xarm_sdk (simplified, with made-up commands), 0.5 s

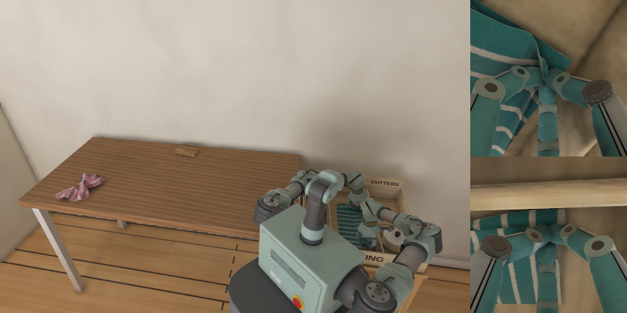R 539 47 737, 16 -8 -98, -97 -18 -14, 0, tips 0 -6 147, 6 4 148, -10 4 146. L 721 220 736, 34 -9 -94, 91 29 30, 0, tips 0 5 147, 9 -9 148, -6 -4 148. Base. Camera -507 -377 1880, 47 68 -55, 81 -58 -2
right.set_servo_cartesian([538.5, 46.7, 736.5, -172.0, -6.0, -80.4])
right.set_gripper_position(0)
right.move_thumb(0.0, -5.5, 146.8)
right.move_index(5.8, 3.6, 147.5)
right.move_middle(-9.9, 3.9, 146.3)
left.set_servo_cartesian([720.5, 219.7, 736.0, 162.0, 10.3, 104.7])
left.set_gripper_position(1)
left.move_thumb(0.0, 4.5, 147.5)
left.move_index(9.2, -8.7, 147.5)
left.move_middle(-5.7, -4.2, 147.5)
base.move(0.0, 0.0, 0.0)

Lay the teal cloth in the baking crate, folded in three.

right.set_servo_cartesian([543.2, 42.4, 735.6, -172.0, -6.0, -80.5])
right.set_gripper_position(56)
right.move_thumb(0.0, 10.1, 137.8)
right.move_index(-14.7, -8.4, 132.3)
right.move_middle(9.5, -5.7, 133.7)
left.set_servo_cartesian([725.1, 216.0, 736.4, 161.8, 10.2, 104.6])
left.set_gripper_position(79)
left.move_thumb(0.0, -13.0, 137.2)
left.move_index(-11.6, 6.5, 133.2)
left.move_middle(14.9, 8.2, 132.4)
base.move(0.1, -0.2, 0.0)
